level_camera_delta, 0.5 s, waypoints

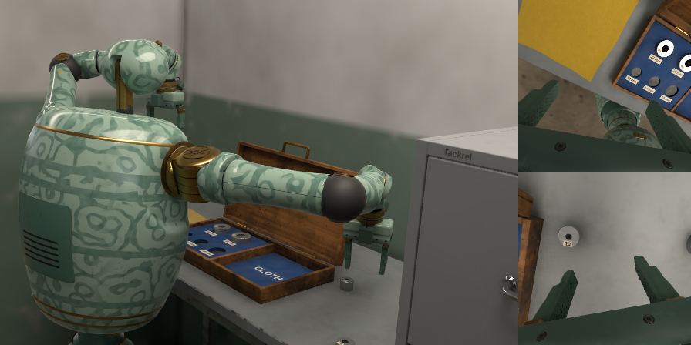R 282 546 1385, 2 100 8, 95 0 -32, 73. L -270 312 1818, 0 100 0, 81 0 -59, 110. Base. Camera 1474, 1 23 97, 100 -5 0

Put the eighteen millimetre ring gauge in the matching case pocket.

R648512425492493502500 L500500500 B500500500
